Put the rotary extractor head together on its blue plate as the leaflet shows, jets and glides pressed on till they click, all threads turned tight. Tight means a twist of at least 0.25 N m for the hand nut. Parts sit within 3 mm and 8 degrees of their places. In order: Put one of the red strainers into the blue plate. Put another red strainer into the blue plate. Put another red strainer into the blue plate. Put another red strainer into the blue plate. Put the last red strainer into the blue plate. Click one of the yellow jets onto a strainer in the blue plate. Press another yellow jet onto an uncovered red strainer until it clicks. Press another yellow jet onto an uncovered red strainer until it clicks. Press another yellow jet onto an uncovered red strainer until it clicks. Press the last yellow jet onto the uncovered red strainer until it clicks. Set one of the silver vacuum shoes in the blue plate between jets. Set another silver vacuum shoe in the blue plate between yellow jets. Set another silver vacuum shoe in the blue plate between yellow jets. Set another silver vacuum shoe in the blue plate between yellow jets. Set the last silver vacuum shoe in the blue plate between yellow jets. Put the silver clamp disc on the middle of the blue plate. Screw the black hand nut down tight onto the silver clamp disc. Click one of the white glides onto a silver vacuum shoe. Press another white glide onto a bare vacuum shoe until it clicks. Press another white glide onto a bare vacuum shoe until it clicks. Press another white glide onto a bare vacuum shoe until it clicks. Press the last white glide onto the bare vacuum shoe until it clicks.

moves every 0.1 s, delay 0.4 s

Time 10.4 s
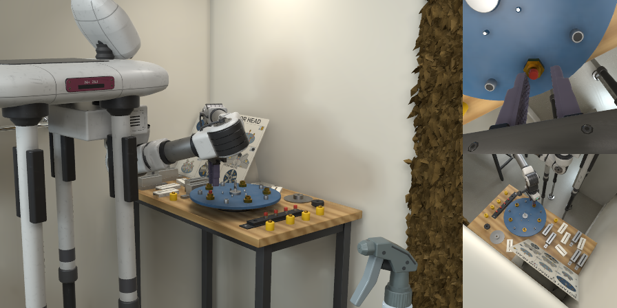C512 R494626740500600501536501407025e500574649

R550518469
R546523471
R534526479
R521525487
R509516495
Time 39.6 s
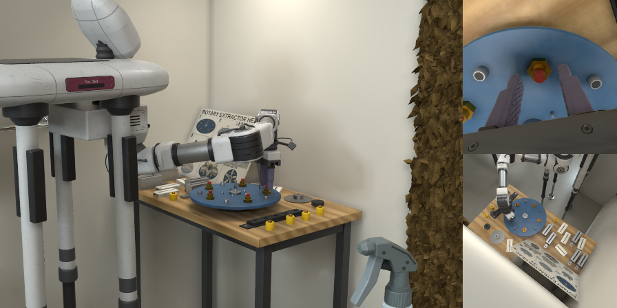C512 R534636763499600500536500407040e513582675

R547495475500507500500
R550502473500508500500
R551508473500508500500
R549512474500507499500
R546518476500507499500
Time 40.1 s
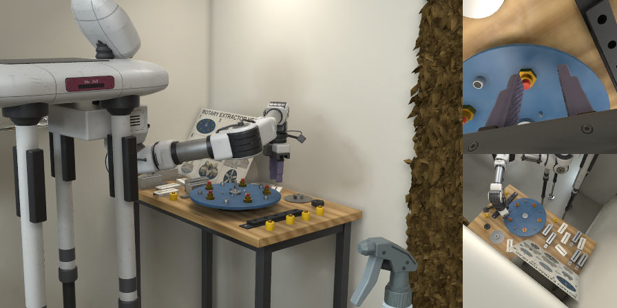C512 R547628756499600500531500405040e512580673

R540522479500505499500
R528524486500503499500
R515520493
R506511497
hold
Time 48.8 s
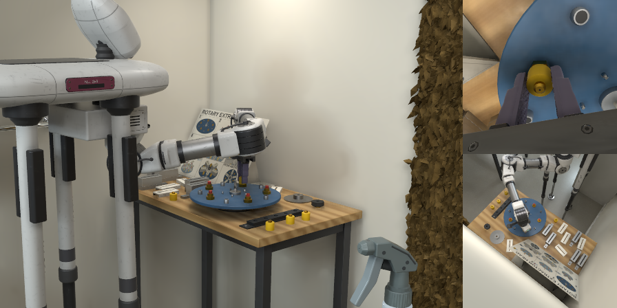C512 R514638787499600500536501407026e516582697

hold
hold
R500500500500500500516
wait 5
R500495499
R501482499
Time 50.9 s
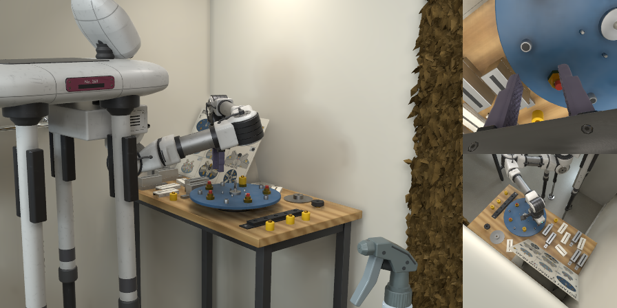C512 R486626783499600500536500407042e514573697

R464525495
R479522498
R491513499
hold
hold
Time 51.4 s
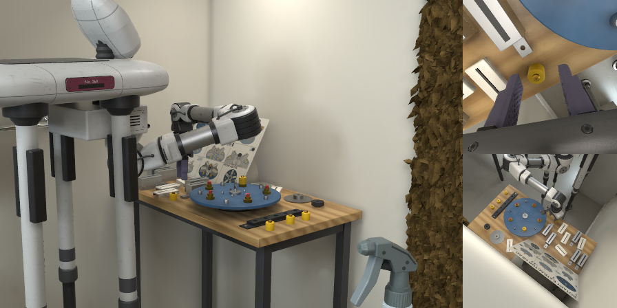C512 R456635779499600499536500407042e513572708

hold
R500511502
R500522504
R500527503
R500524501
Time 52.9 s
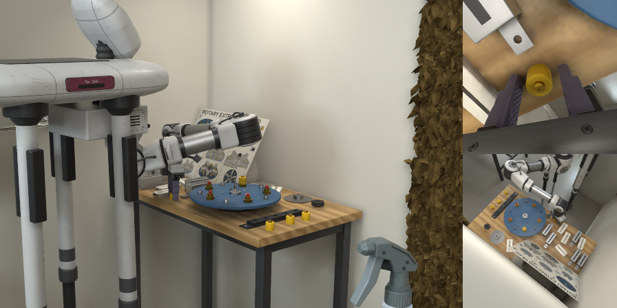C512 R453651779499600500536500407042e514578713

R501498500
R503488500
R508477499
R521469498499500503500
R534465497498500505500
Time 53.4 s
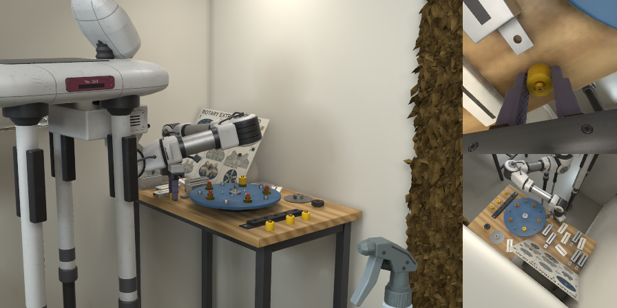C512 R453651779499600500536500407026e514578712

R544466496497500506500
R547470495497500506500
R548477495497500506500
R545484496498500504500
R532497497499500502500
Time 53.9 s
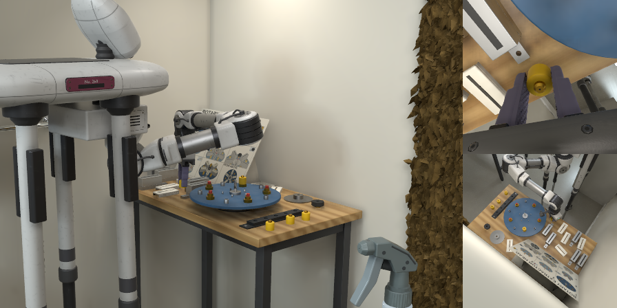C512 R466635778493600498536501407026e514575700

R518508498
R507509500
R502504500
R500500500
hold
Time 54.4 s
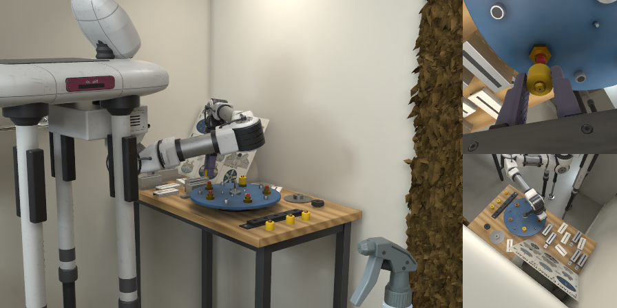C512 R485630776486599495536501407026e515579691

R500501500
R499506500
R499511500
R499511500
R499508500
R497504501
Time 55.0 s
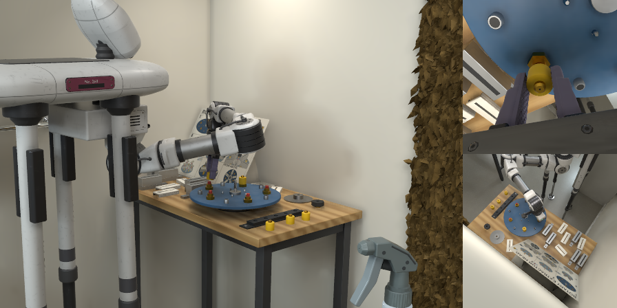C512 R486631776486599495536501407026e515579691

R495502500
R497501498
R498501496
hold
R497501498
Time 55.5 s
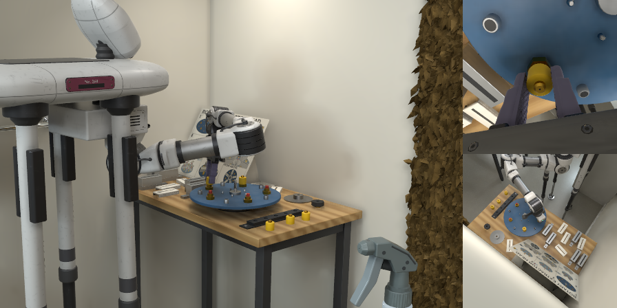C512 R485635776487599495536500407026e516581691

R497502499500500497500
R498504499501500494500
R499504499503499492500
R501503500503499492500
hold
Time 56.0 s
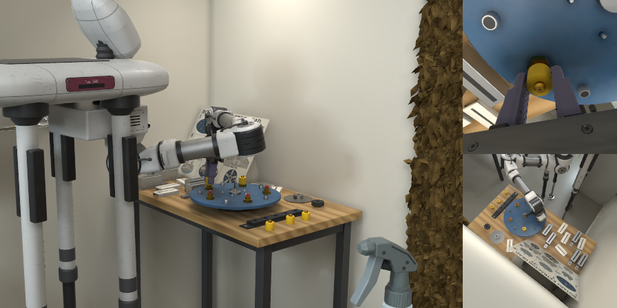C512 R484635776488599496536501407026e515580690

hold
hold
R500503500
R500507500
R500508500
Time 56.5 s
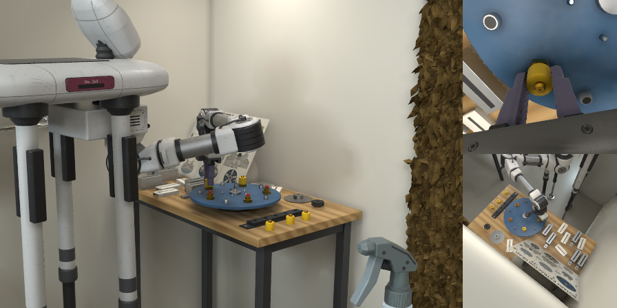C512 R484637776499600500537500407026e515578690

R500510500
hold
hold
R500506499
R500502499
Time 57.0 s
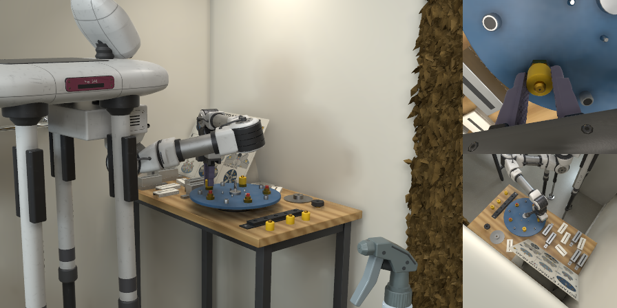C512 R484637776499600500537500407026e515579690

R500500499
R500498499
hold
hold
R500500500500500500500
hold
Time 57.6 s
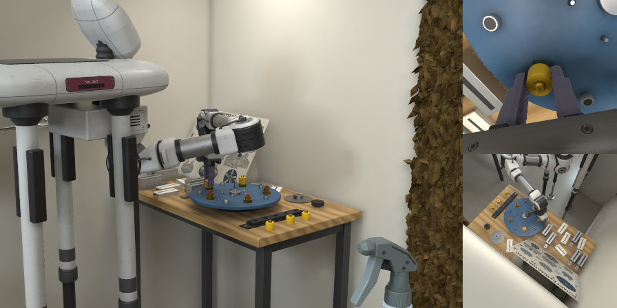C512 R485637776499600500537501407026e515579690

hold
hold
R500500500500500500516
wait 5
R500494499
R500481499
R503472495500501499500
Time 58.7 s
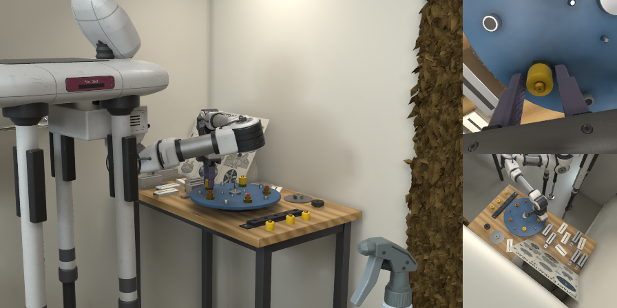C512 R485637776499600500537501407042e515578690

R510473484
R519480471500502500500
R528488457499503501500
R532494449499504500500
R534499446500504500500
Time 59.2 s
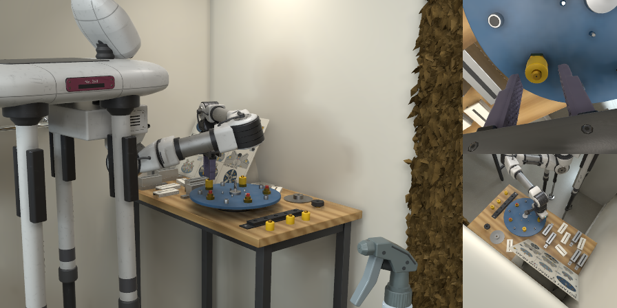C512 R486628773500600500536500407042e513574686

R534502446500505500500
R534505446499505500500
R534507447499505500500
R534508447499505500500
R534509447499505500500e471510459
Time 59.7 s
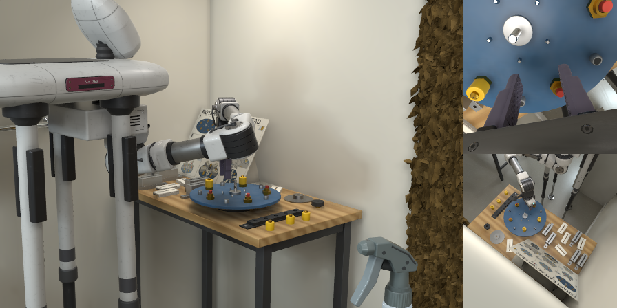C512 R503625747499600501530501404042e506579657

R534512447499505499500e467495464
R534514448499505500500e469495469
R533516449500504500500e474504475
R529520455500503500500e480515479
R521522467e487516486
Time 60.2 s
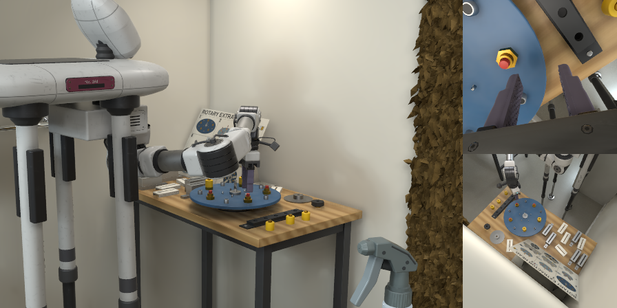C512 R520630719499600500521500402042e491584635

R512519481e493510493
R505510492e497504497
R502503498
hold
hold
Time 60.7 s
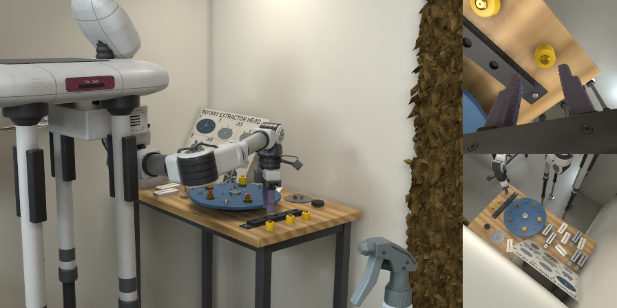C512 R533640699499600500516500401042e482589625

hold
R500510500
R500521500
R500526501
R500523501
R500515500
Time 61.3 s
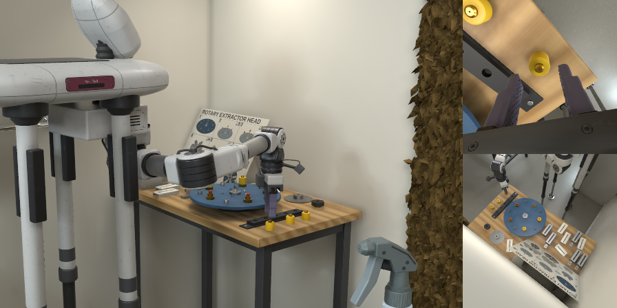C512 R534641699499600500516500401042e482590625

hold
hold
hold
R500500500500500500460
R500500500500500500460
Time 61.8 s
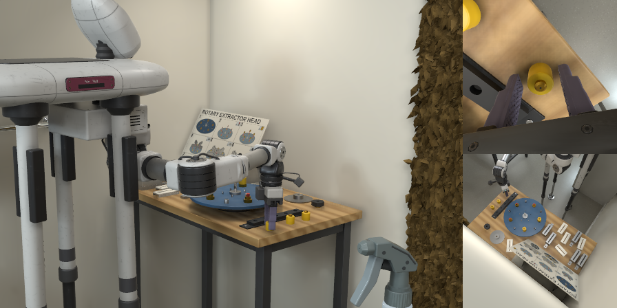C512 R534651699499600500516500401042e482595625

R500500500500500500460
hold
hold
R500500500500500500471
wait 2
R499493501
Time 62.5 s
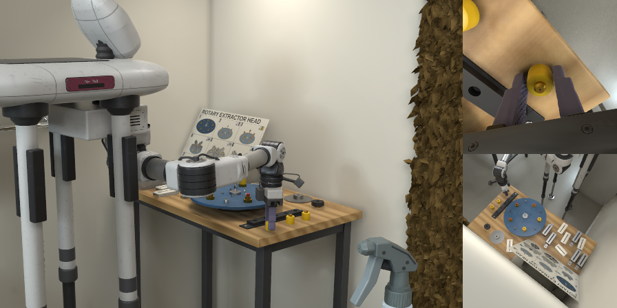C512 R534651699499600500516500401026e482595625

R497480503
R489470510
R477466522500500502500
R467468532499500503500
R461473539499500504500
R458479541500500505500
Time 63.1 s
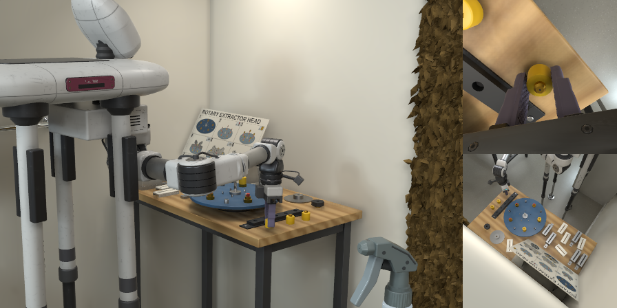C512 R533646700499600500516500401026e482591625

R457483542500500506500
R456486542500500505500
R456489543499500505500
R456493543500500504500
R458497542500500504500e522486537
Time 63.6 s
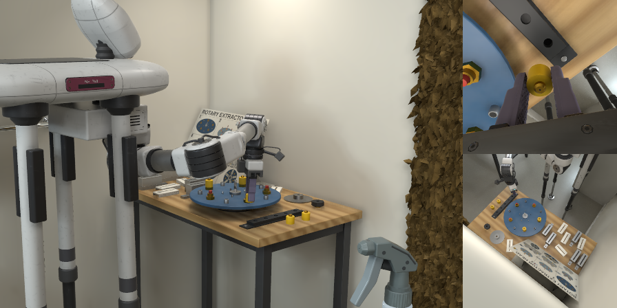C512 R514631718494600499516500401026e490582634

R465503534e517489532
R477511523
R488512512
R496507505
hold
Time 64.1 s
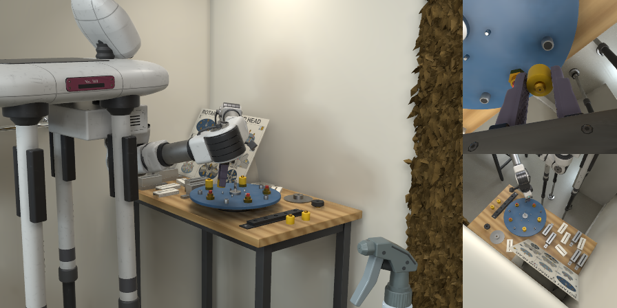C512 R492627740487599497517499401026e502574652

hold
hold
R501506500
R502511500
R501511500
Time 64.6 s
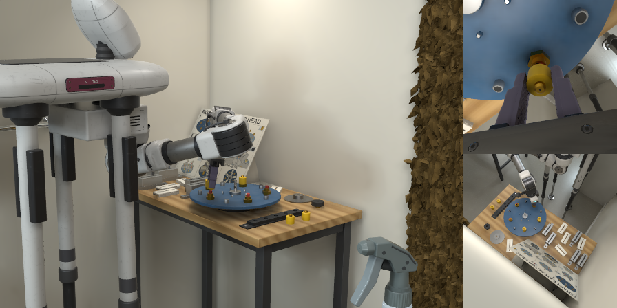C512 R487631744486599497516500401026e504575655

R500507501
R497504501
R495502501
R496501498
R498501496
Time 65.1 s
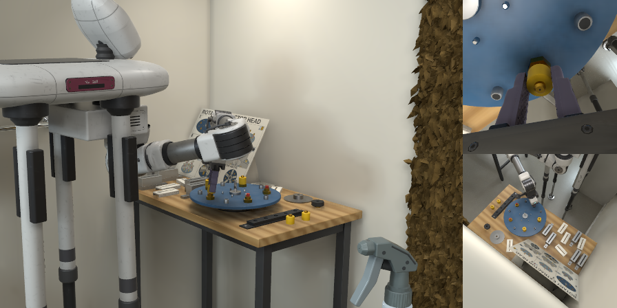C512 R488635744486599497517500401026e504577655

R498501498
R497501499
R498502500500500497500
R498504500501500494500
R499503500502500492500
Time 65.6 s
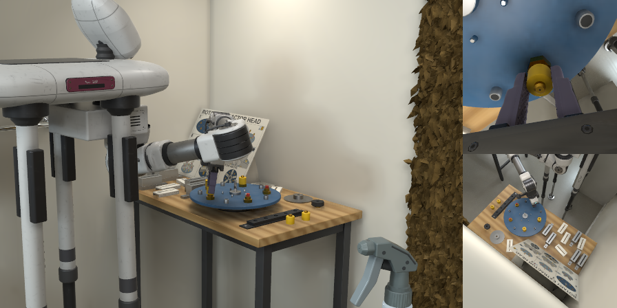C512 R487635744487599498516501401026e504577655

R501502500501500492500
R501501500501500495500
hold
hold
R500503500
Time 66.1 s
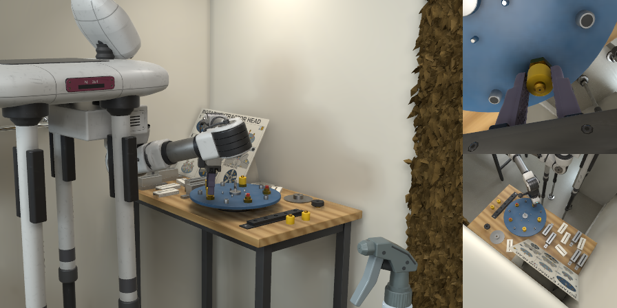C512 R487636744498600500516500401026e503574655

R500507500
R500507500
R500508500
R500508500
R500507500
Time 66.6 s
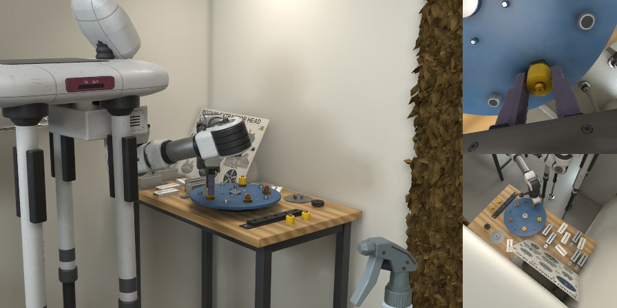C512 R487637744499600501516501401026e503574655

R500505500499500500500
R500502500
R500500500
R500498500
hold
hold
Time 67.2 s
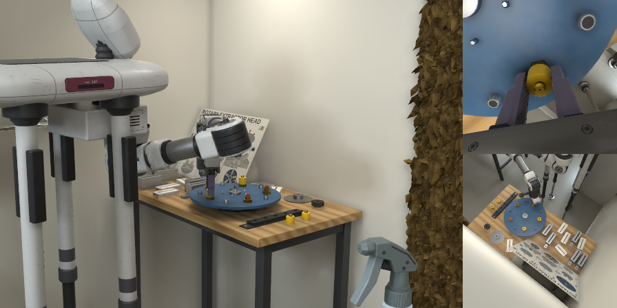C512 R487637744499600500516500401026e503574655

R500500500500500500500
hold
hold
hold
R500500500500500500516
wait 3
R500499500
R500489500
R501476499
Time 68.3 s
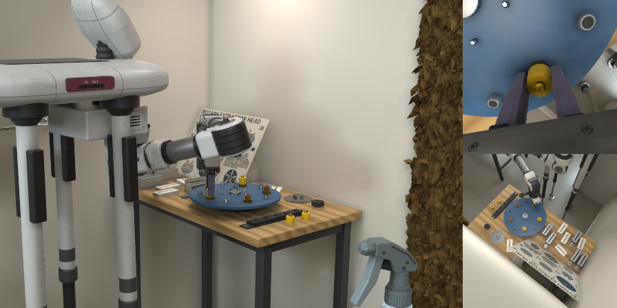C512 R487637744499600500516500401037e503574655

R508472496500502500500
R519477491500504500500
R534485485499507500500
R546491479500511500500
R553496476500515500500
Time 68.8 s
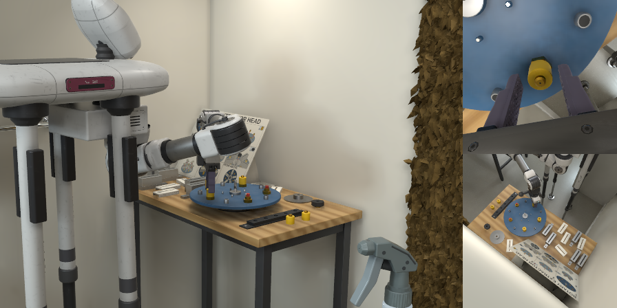C512 R487631744499600500516500401042e502571654

R555500475500517500500
R555503475499518500500
R555506475499519499500
R554509475499519499500
R554512476500518499500e499504497
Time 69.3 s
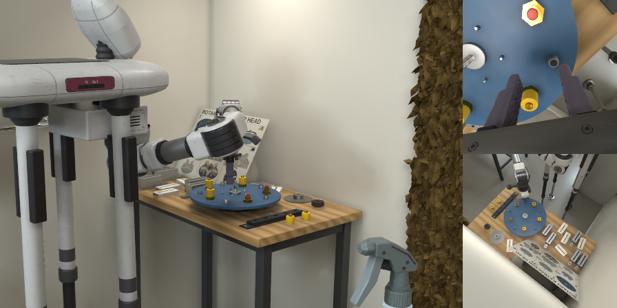C512 R508625734499600501497501400042e496574644

R552518477500515499500
R549523478500513499500
R537526484500509499500
R523525490
R510518496500501499500
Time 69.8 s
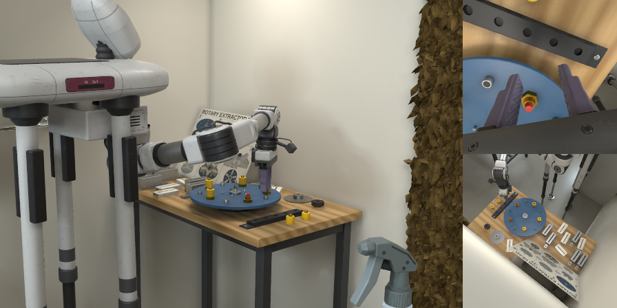C512 R537629721499600500465500406042e495577641

hold
hold
R500500501
hold
R500509500
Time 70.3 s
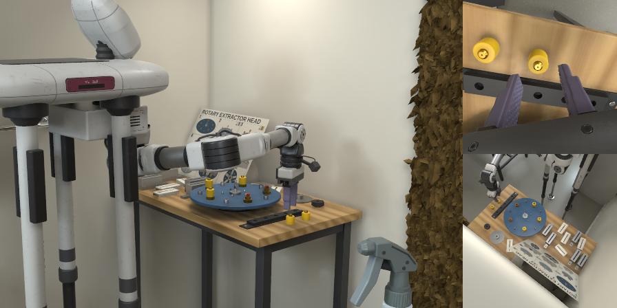C512 R550640715499600500455500411042e497582641

R500519500
R500525500
R501524501
R500516500
R500507500
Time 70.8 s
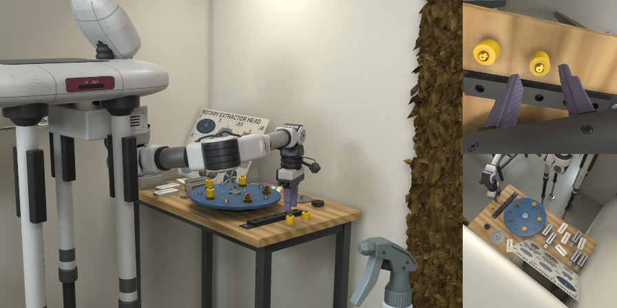C512 R550643715500600500455500411042e497584641

hold
hold
R500499500500500500460
R500499500500500500460
R500500500500500500460
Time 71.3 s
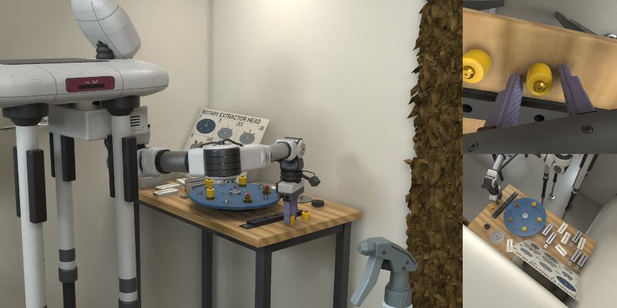C512 R550651715500600500455500411042e498588641

hold
R500500500500500500463
hold
R500499500
R498490501
R495478503500500501500
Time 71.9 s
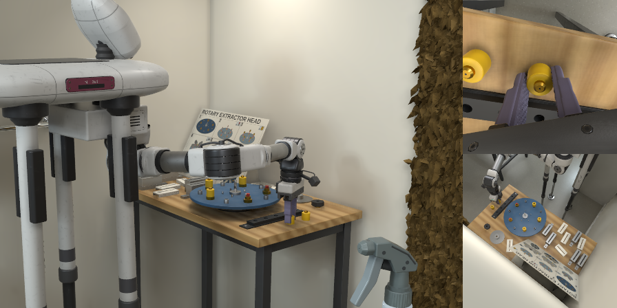C512 R550651715500600500455500411026e498588641

R483467511501500502500
R469464520502500504500
R458465527502500506500
R453470530503500507500
R452476531503500507500
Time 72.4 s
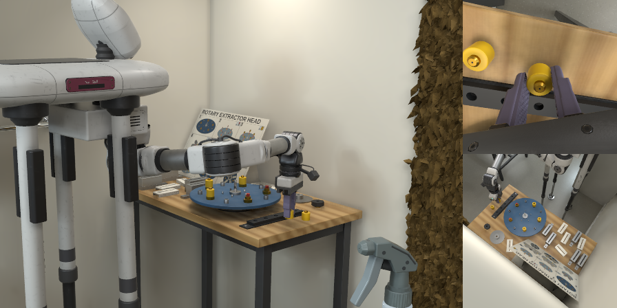C512 R547643717498600501455500411026e497584641

R453483530502500506500
R464496523502500504500
R478508514
R491511506
hold
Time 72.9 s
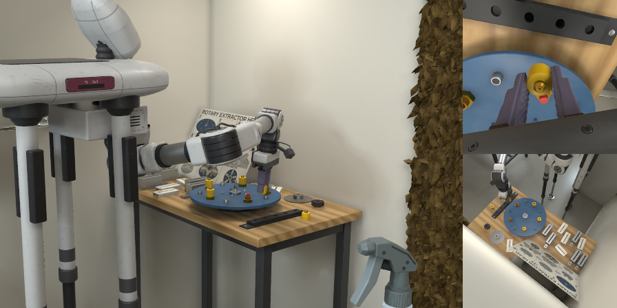C512 R524628732489599505455499411026e498577645

hold
hold
R500506500
R500511501
R500511501
